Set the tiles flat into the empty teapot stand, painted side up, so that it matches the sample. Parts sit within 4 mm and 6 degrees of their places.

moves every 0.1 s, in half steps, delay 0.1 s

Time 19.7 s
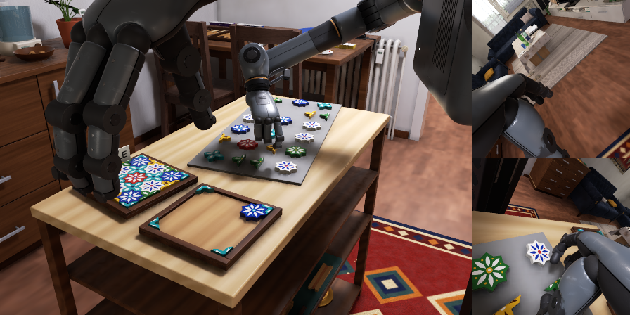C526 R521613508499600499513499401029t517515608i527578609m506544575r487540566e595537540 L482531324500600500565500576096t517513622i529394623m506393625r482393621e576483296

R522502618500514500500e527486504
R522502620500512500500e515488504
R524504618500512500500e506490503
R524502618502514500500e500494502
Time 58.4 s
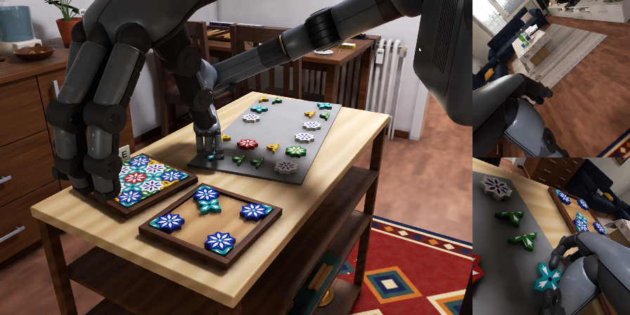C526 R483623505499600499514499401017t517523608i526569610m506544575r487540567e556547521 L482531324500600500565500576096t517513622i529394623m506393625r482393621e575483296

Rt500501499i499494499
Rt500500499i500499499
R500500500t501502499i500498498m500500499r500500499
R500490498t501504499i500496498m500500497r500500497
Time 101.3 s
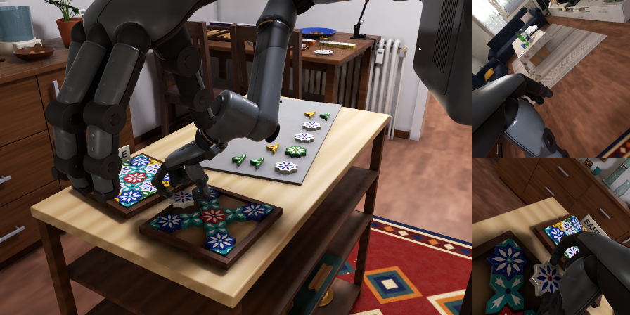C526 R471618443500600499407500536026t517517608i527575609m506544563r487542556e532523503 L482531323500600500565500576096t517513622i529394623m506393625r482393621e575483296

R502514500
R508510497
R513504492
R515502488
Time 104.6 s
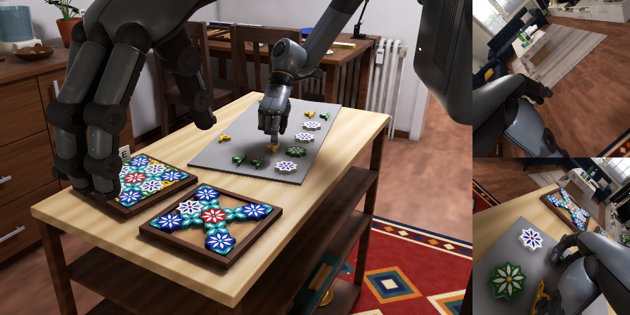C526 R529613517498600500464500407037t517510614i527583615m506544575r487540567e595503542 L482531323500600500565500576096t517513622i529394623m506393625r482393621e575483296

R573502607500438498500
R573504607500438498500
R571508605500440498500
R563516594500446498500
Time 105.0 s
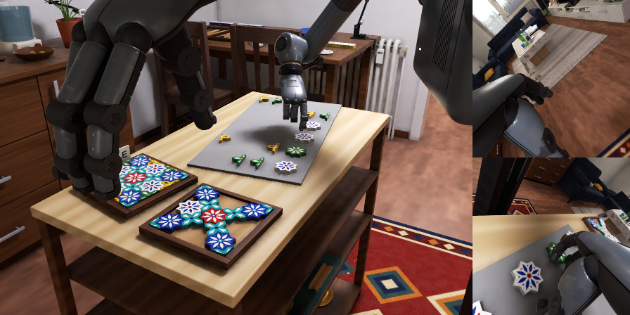C526 R545614540498600499509500400037t517510614i527583615m506544575r487540567e595504542 L482531323500600500565500576096t517513622i529394623m506393625r482393621e575483296

R553524580502454498500
R540528559502464498500
R528526543502474498500
R516520526500484498500
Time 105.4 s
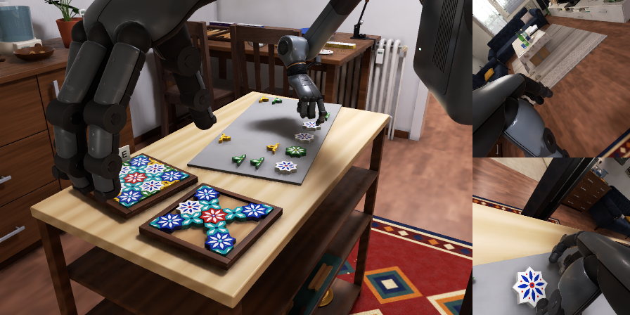C526 R555618553499600499536500407037t517510614i527583615m506544575r487540567e592509543 L482531324500600500565500576096t517513622i529394623m506393625r482393621e575483296

R508514515
R503508506502498500500
hold
hold
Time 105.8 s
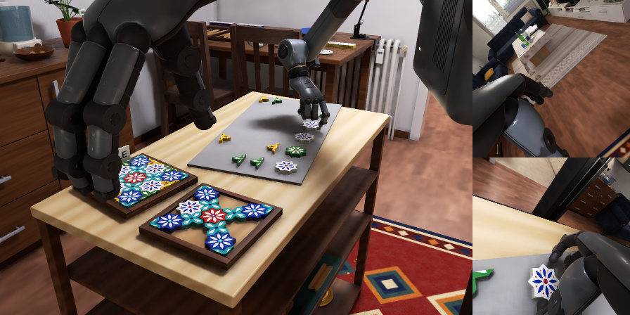C526 R556620555499600499539500408037t517510614i527583615m506544575r487540567e591511543 L482531324500600500565500576096t517513622i529394623m506393625r482393621e575483296

R498516500t500502496i500497496
R498528500t501505494i500495494
R498524500500498500500t500505495i500495495 L500502500
R500510500t500505497i500496498
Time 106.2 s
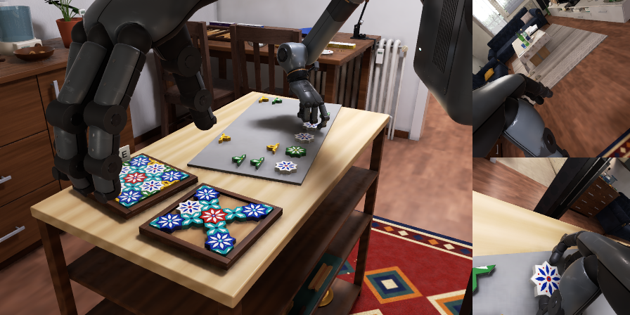C526 R556623555499600499539500408030t518514609i527578610m506544575r487540567e589513543 L482531324500600500565500576096t517513622i529394623m506393625r482393621e575483296

R500502498500500500500t500504499i500496499
Rt500505500i500495500
R500502500t500501500i500499500
R500502500t500502499i500498499
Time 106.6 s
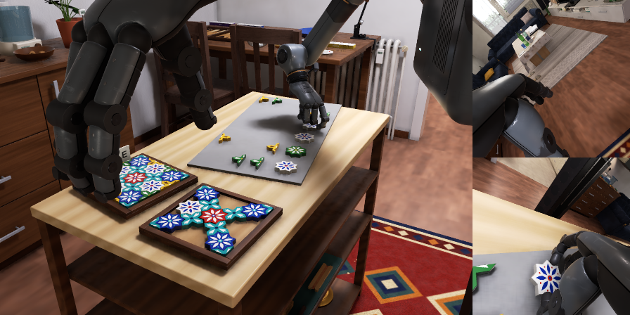C526 R556623555499600499539500408026t517517608i527575609m506544575r487540567e589513543 L482531323500600500565500576096t517513622i529394623m506393625r482393621e576483296

R500492500t501505498i500495498m500500497r500500497
R497480496t501507499i500494498
R490472483m500500497r500500497
R482468468i499493498m500500497r500500497
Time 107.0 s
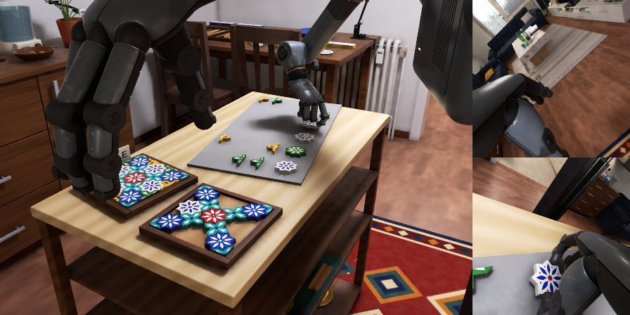C526 R555620553499600499539500408026t517517608i527575609m506544572r487540564e591510543 L482531324500600500565500576096t517513622i529394623m506393625r482393621e575483296

R471468447m500500497r500500497
R460474429m500500497r500500497e504474497
R449484410e490482497
R442494399t501507498m500500497r500501497e477490497
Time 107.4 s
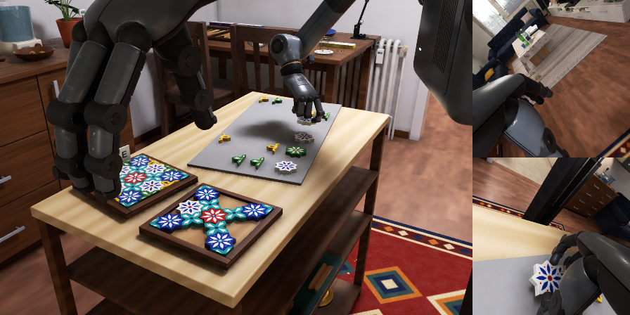C526 R547614539499600500539500408026t517517608i527575609m506544568r487540560e591506542 L482531323500600500565500576096t517513622i529394623m506393625r482393621e575483296

R439500393
R441502393
R441502391m500501497r500501499
R439502391
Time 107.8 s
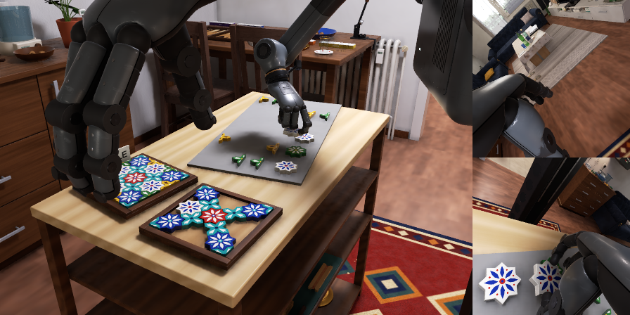C526 R534613515500600500539500408026t517517608i527575609m506544565r487541558e583507541 L482531323500600500565500576096t517513622i529394623m506393625r482393621e576483296

R437502391498498500500
R439502393r500501499
R439502393e432510477
R439502393
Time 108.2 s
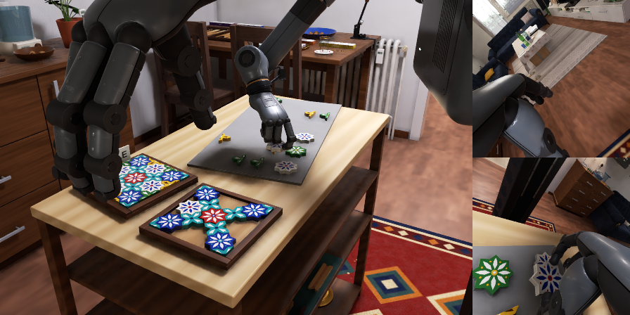C526 R521613492500600499540499408026t517517608i527575609m506545563r486543557e569511538 L482531323500600500565500576096t517513622i529394623m506393625r482393621e576483296

R439502391
R439500391
R439500393
R439502395500500502500
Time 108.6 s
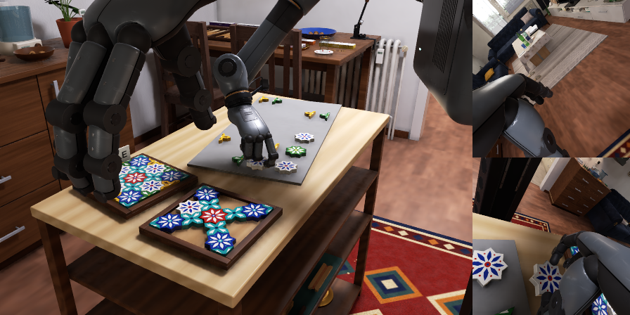C526 R508613468500600499540499408026t517517608i527575609m506545563r486543556e553516529 L482531323500600500565500576096t517513622i529394623m506393625r482393621e576483296

R447506406
R455508419
R465514438
R476518457
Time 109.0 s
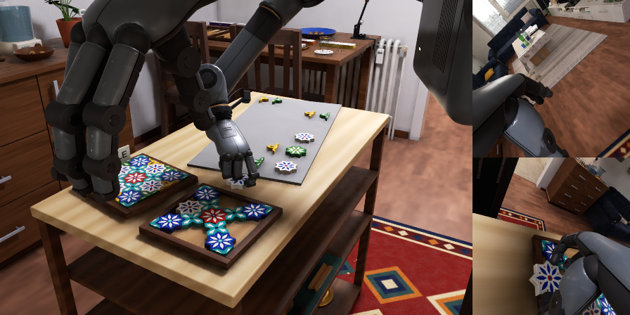C526 R498615450500600499540499408026t517517608i527575609m506545563r486543556e541521517 L482531323500600500565500576096t517513622i529394623m506393625r482393621e576483296

R487518478 L500502502
R494512489
R497508496
R500504498 L502502500
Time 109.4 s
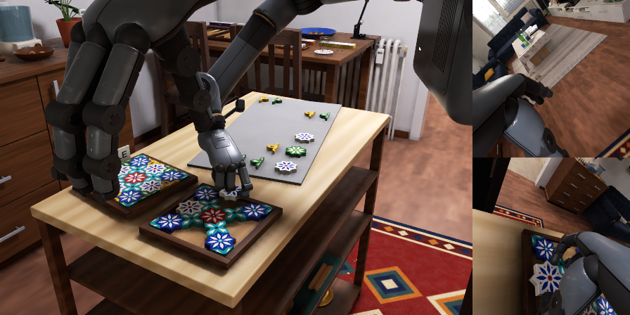C526 R496617447500600499540499408026t517517608i527575609m506545563r486543556e539524514 L482531324500600500565500576096t517513622i529394623m506393625r482393621e575483296

hold
hold
R502506500500498500500
R504512499
R502516500502498500500
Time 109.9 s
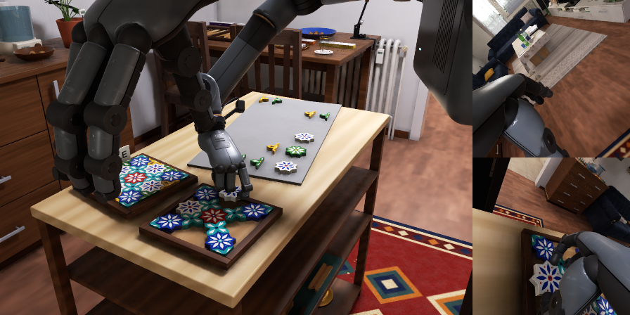C526 R496617447500600499540499409026t517517608i527575609m506545563r486543556e539524514 L482531323500600500565500576096t517513622i529394623m506393625r482393621e575483296

R500514498
R495508493
R492504487
R490502485
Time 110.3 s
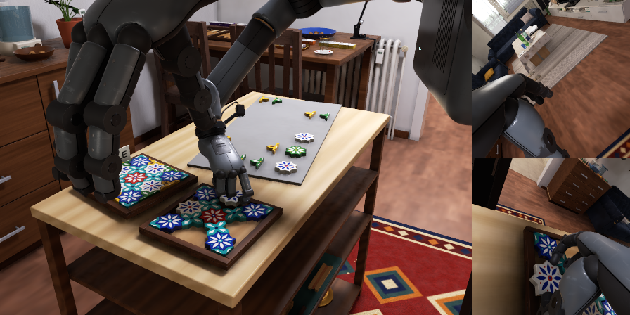C526 R496620446500600499541499409026t517517608i527575609m506545563r486543556e538526512 L482531323500600500565500576096t517513622i529394623m506393625r482393621e576483296

R490502485
R492502489
hold
R500506500
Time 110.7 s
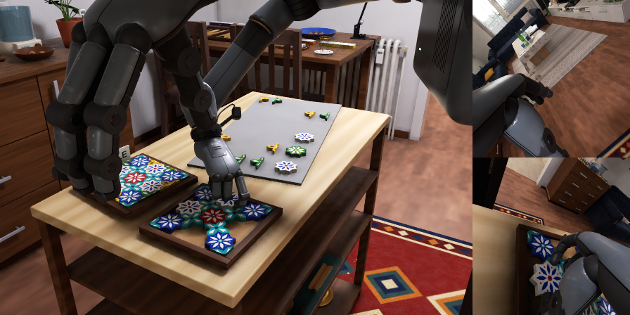C526 R494620443500600499541499409026t517517608i527575609m506545563r486543556e536526510 L482531323500600500565500576096t517513622i529394623m506393625r482393621e576483296

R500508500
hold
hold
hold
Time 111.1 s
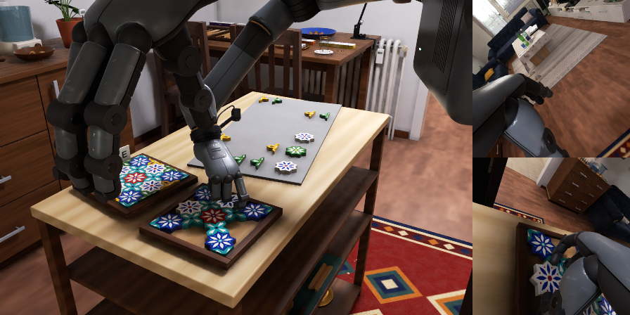C526 R494621443500600499541499409026t517517608i527575609m506545563r486543556e536527510 L482531323500600500565500576096t517513622i529394623m506393625r482393621e576483296

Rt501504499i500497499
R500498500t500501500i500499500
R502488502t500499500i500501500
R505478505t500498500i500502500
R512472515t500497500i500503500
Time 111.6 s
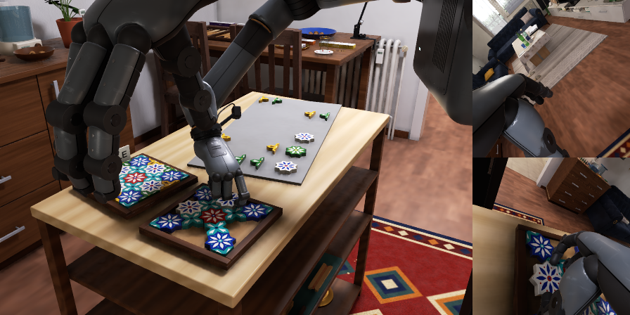C526 R494618443500600499541500409027t517517608i527576609m506545563r486543556e537525511 L482531323500600500565500576096t517513622i529394623m506393625r482393621e576483296

R522470527t500493505i500507506m500499505r500498504
R537480548m500500506r500499505e530460544
R551492564500502498500t500496504m500500506r500500506
R565500580t500499502m500500506r500499506
